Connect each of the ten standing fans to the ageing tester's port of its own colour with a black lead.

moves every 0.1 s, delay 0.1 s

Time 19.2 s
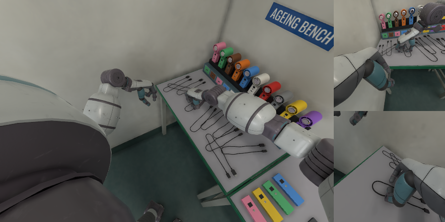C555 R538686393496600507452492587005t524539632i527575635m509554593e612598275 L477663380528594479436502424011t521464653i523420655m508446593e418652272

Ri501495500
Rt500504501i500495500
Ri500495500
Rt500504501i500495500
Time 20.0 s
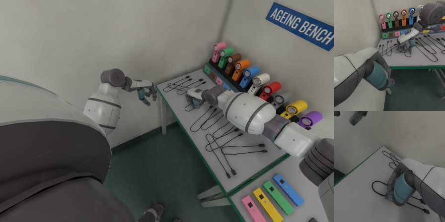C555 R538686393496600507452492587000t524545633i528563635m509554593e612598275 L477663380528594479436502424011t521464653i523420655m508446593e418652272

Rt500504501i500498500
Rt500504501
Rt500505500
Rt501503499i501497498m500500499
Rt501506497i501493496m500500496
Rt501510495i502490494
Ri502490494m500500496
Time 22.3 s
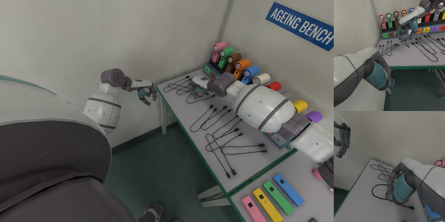C555 R539657393478597511480484597000t525547633i530563635m509556579e621598265 L477663380528594479436502424011t521464653i523420655m508446593e418652272

R502470498501529521500 L521499514500497500500
R503473498501529521500 L531499521500496500500
R502471498501528521500e483536478 L538498526500496500500e530502524
R501466498500528521500e480532484 L544497529500495500500e536502527
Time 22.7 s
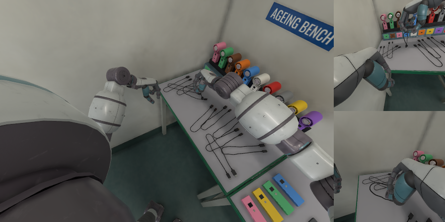C555 R539643392458587524524485596000t525547633i530563635m509556579e617613255 L486662387529594480439502421011t521464653i523420655m508446593e426653280

R501459498500528520500e477528491 L547496531501494501500e537500528
R500452498500526518500e477522498 L547498531501494501500e536499527
R500448498501521514500e481512506 L544498529501494500500
R499452499501513509500e488502511 L537498525501495500500
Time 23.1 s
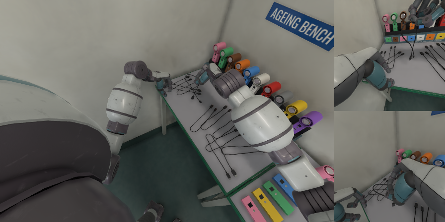C555 R539625392448574542559496580000t525547633i530562635m509556579e609621254 L505661399530594482445501416011t521464653i523420655m508446593e441653291

R499463500500507505500e494496512 L530499519501496500500e511495518
R499473500e498494511 L521499513501497500500e498494515
R499483500e500494508 L511500508e494496510
Re500497504 L504500504e497498504
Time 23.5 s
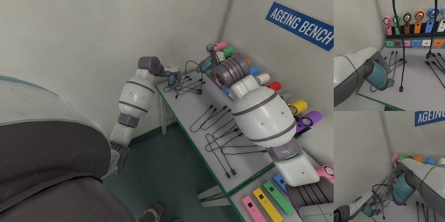C556 R539610392447571547567500575000t525547633i530562635m509556579e607619257 L516661407530594484449501414011t521464653i523420655m508446593e443651298

R499498500 L501500501500499500500e498500501
hold
hold
hold
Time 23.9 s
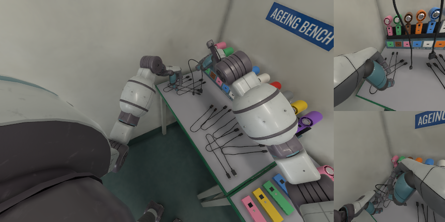C555 R539609392447571547567500575000t525547633i530562635m509556579e607619258 L517660407530594484450501413011t521464653i523420655m508446593e443650298

hold
hold
hold
hold
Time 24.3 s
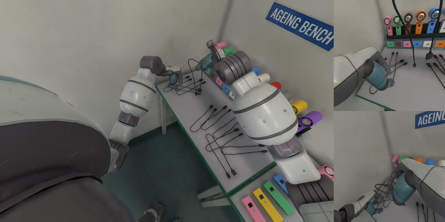C555 R539609392447571547566500575000t525547633i530562635m509556579e607619258 L517660407531594484450502413011t521464653i523420655m508446593e443650298

hold
hold
hold
hold
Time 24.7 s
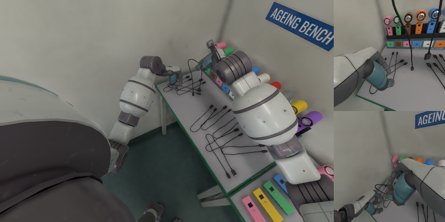C555 R539609392447571547566500575000t525547633i530562635m509556579e607619258 L517660407531594484450502413011t521464653i523420655m508446593e443650298

hold
hold
hold
hold
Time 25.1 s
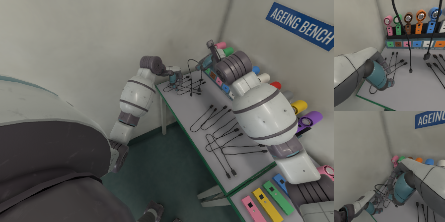C555 R539609392447571547566500575000t525547633i530562635m509556579e607619258 L517660407531594484450502413011t521464653i523420655m508446593e443650298

hold
hold
hold
hold
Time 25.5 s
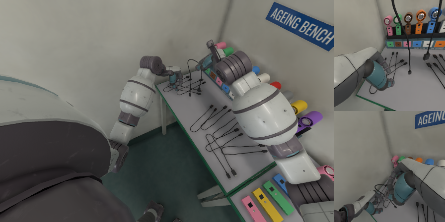C555 R539609392447571547566500575000t525547633i530562635m509556579e607619258 L517660407531594484450502413011t521464653i523420655m508446593e443650298

hold
hold
hold
hold
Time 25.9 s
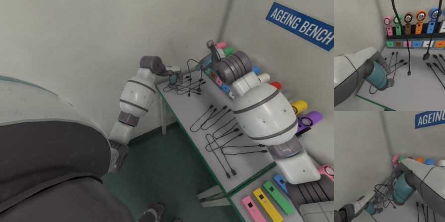C555 R539609392447571547566500575000t525547633i530562635m509556579e607619258 L517660407531594484450502413011t521464653i523420655m508446593e443650298

hold
hold
hold
hold
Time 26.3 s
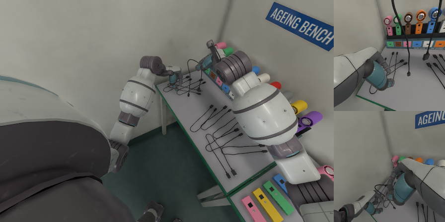C555 R539609392447571547566500575000t525547633i530562635m509556579e607619258 L517660407531594484450502413011t521464653i523420655m508446593e443650298

hold
hold
hold
hold
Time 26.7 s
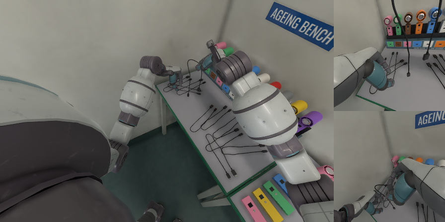C555 R539609392447571547566500575000t525547633i530562635m509556579e607619258 L517660407531594484450502413011t521464653i523420655m508446593e443650298

L503497496500498499500
L507495491500495499500
L512493485500493498500e500505486
L516494481501493498500e493504486
L521500481500494498500e498505485
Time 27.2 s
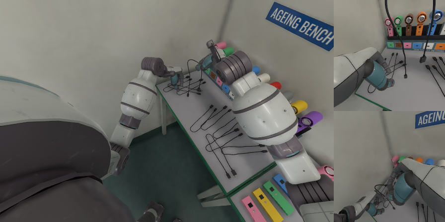C555 R539609392447571547566500575000t525547633i530562635m509556579e607619258 L520658403533593487456503410011t521464653i523420655m508446593e443652293

R500500500500501500500 L524508483500495499500e499504489
L522513487e493501495
L516515491e492500496
L511512494e498501495
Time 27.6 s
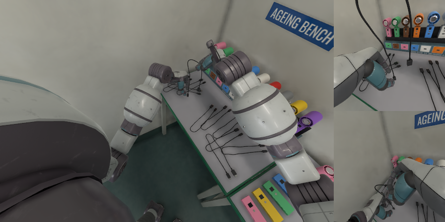C555 R539609392448571547567500574000t525547633i530562635m509556579e607619258 L529661397535593489462503408011t521464653i523420655m508446593e441653290

L506510495
L501505494
L498501494
L496500493
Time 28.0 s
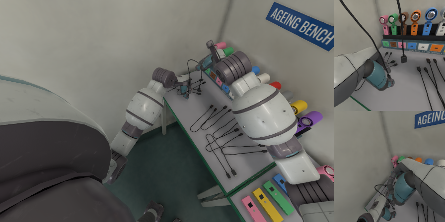C555 R539609392448571547567500574000t525547633i530562635m509556579e607619258 L531664395535593489462503408011t521464653i523420655m508446593e441654288

L495501494
hold
L499500499
hold
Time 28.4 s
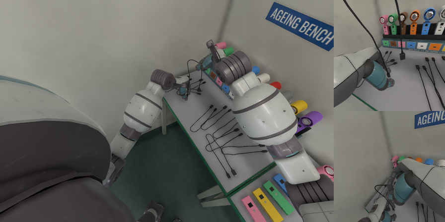C555 R539609392448571547567500574000t525547633i530562635m509556579e607619258 L530665393535593489462504408011t521464653i523420655m508446593e440654286

hold
L500500502t500496500i500504500
L500501505499501500500t500494500i500506500
L500502506498502500500i501506500
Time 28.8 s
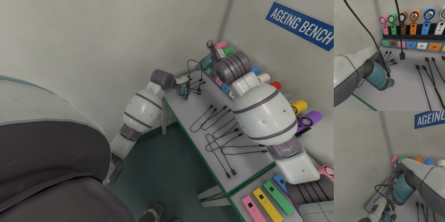C555 R539609392448571547567500574000t525547633i530562635m509556579e607619258 L530665393535593489462503408009t521463653i523422655m508446593e440654287

L500502506t500495500i501506500
L499502506499501500500t500496500i501506500
L499501505499501500500t500496500i501506500
L499500503t500496500i501506500
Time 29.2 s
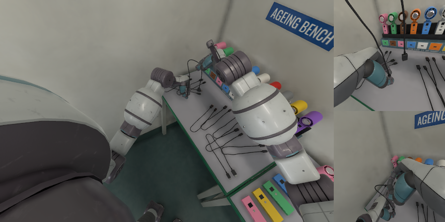C556 R539609392448571547567500574000t525547633i530562635m509556579e607619258 L530666395535593486460501409000t521456653i524429655m508446593e440653290

L500500501t500499500i500503500
Lt501494498i501507497m500500498
Lt501487496i502513495m500501496
Lt502483494i503516493
